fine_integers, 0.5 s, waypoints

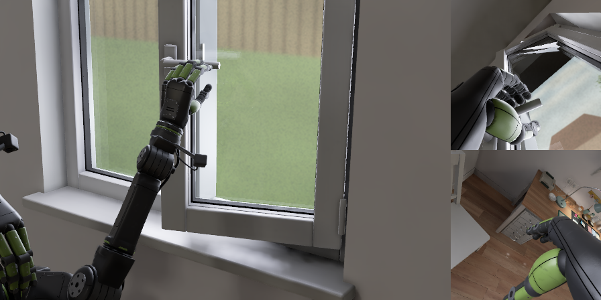R 478 -107 1379, 0 0 -100, 100 0 0, 96, tips 15 -12 123, 21 106 124, 4 106 125, -13 107 122, -28 104 102. L 396 493 1590, -5 94 34, -13 33 -93, 35, tips 15 -22 125, 21 -72 125, 4 -72 125, -12 -73 122, -27 -75 109. Camera 1318 -671 1835, -58 77 -27, 80 60 1
47766,-10738,137895,-22213,-22190,22,9600,1492,-1201,12307,2112,10562,12425,393,10631,12533,-1256,10666,12164,-2816,10434,10224,39639,49333,159000,-12213,373,1419,3512,1486,-2196,12462,2097,-7198,12518,407,-7218,12520,-1244,-7277,12168,-2717,-7472,10930

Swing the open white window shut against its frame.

47736,-10863,137906,-22216,-22193,6,9600,1492,-1200,12307,2112,10562,12425,393,10631,12533,-1256,10666,12164,-2816,10434,10224,37887,52279,159124,-12677,819,388,3512,1543,-2202,12419,2095,-7204,12516,410,-7240,12518,-1242,-7152,12179,-2711,-7458,10929
